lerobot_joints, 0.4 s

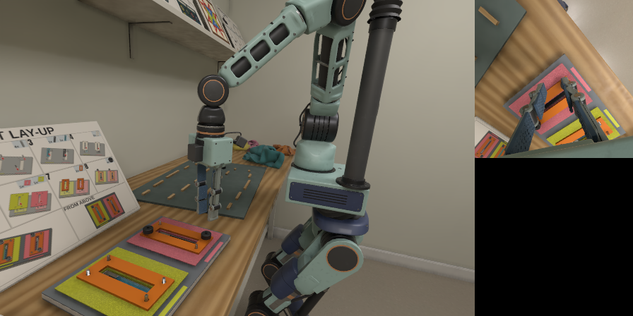R joints -97 31 -50 117 32 47 147, 268 351 91, 1 0 -100, -88 48 -1, 33. Torso joints 334. Base. Camera 47 845 359, 29 -93 -24, -95 -31 6
{"j1.pos": -96.8, "j2.pos": 30.5, "j3.pos": -49.7, "j4.pos": 116.7, "j5.pos": 31.7, "j6.pos": 46.7, "j7.pos": 147.1, "grip.pos": 24, "t1.pos": 334.3, "forward.pos": 0.0, "left.pos": 0.0, "turn_left.pos": 0.0}

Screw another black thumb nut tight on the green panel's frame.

{"j1.pos": -88.5, "j2.pos": 24.2, "j3.pos": -47.8, "j4.pos": 123.5, "j5.pos": 26.0, "j6.pos": 42.6, "j7.pos": 125.1, "grip.pos": 24, "t1.pos": 334.3, "forward.pos": 0.0, "left.pos": 0.1, "turn_left.pos": 0.0}
